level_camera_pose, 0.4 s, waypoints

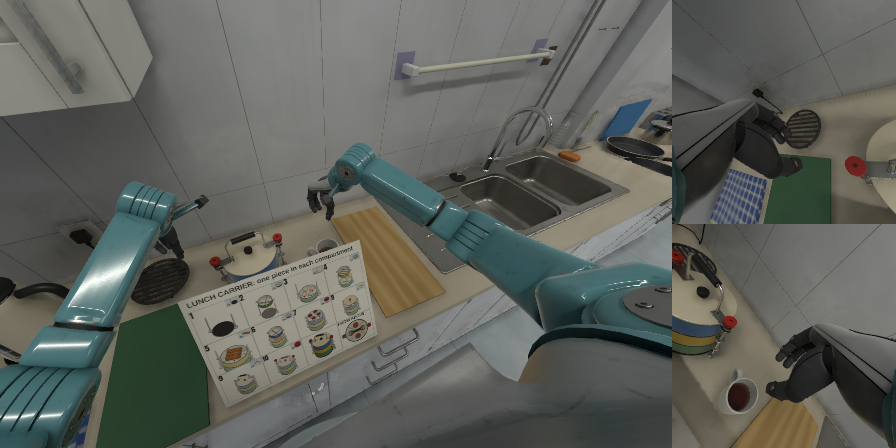R -39 458 512, 0 100 0, -66 0 75, 35, tips 15 22 125, 24 72 126, 6 72 126. L -403 459 369, 1 100 0, 89 -1 -45, 34, tips 15 -22 124, 24 -72 125, 7 -71 125. Base. Head -26 45. Camera 722, 0 70 71, 100 0 0
R490615378500600500434500575035t500500500i500500500m500500500 L399615342501600500589499455034t500500500i500500500m500500500 B500500500 E500500

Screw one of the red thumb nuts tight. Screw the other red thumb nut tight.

R465615373500600500413500549035 L416614349500600500589499455035i501500500m500501500
